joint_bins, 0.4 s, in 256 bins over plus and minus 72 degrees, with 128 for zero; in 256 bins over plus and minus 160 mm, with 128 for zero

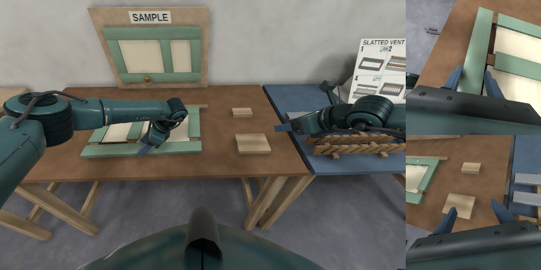R joints 99 74 -111 115 -112 34 27, 521 -283 130, 65 31 -70, 43 -91 -1, 79. L joints 83 16 -109 69 -110 105 150, 518 223 28, -6 67 -74, 100 9 0, 50. Torso joints 357. Base. Head 0 45. Camera 110 0 488, 71 0 -70, 0 -100 0

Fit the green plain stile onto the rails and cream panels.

128 128 128 128 128 128 128 182 128 129 128 127 127 127 126 89 128 128 128 128 128 128
